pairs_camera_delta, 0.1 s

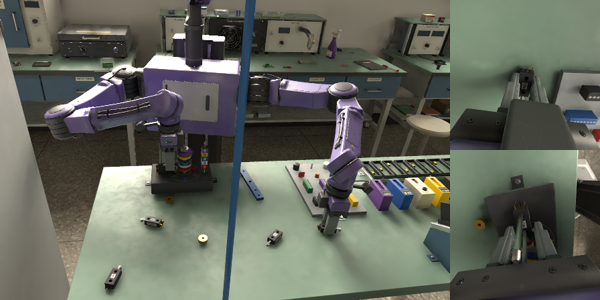R -181 44 1130, -5 86 50, -14 -51 85, 33. L 300 222 998, -6 86 50, 0 -50 86, 21. Base. Camera 698, 5 -86 -51

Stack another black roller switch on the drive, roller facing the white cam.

R: position x=+1 y=-19 z=-11 rotation rx=+0.0 ry=+0.0 rz=-0.1 | L: position x=-16 y=-32 z=-10 grip=-21 | base forward=+0 left=+0 turn_left=+0.0
